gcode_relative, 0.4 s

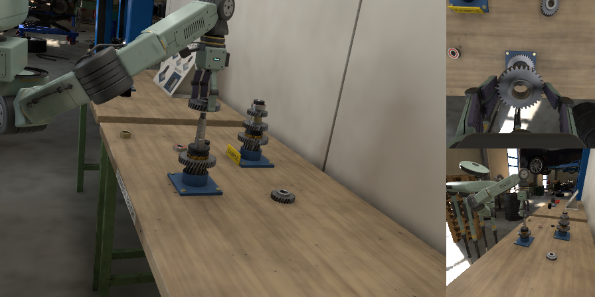R 689 -51 239, 0 0 -100, 18 -98 0, 85. Base. Camera 458 -1205 496, 24 92 -30, 97 -21 14

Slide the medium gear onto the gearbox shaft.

G91 G1 X-0.2 Y0.9 Z-44.6 A0.3 B0.3 C0.0 S71.5
